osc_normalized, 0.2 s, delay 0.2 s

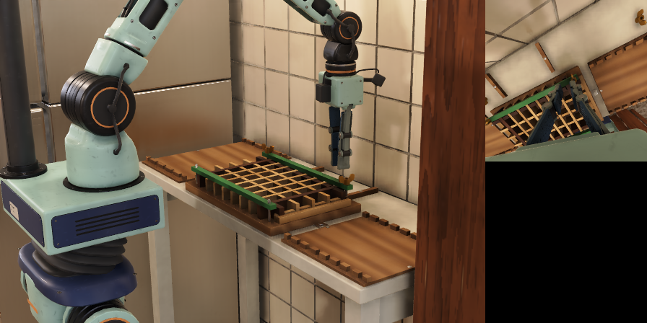R 546 -51 107, 0 -1 -100, -21 -98 1, 20. Base. Camera -465 -1295 590, 50 81 -29, 85 -53 -3

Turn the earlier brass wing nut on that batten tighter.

[0.005, -0.011, -0.003, 0.000, 0.000, 0.000, 0.72, 0.000, 0.000, 0.000]
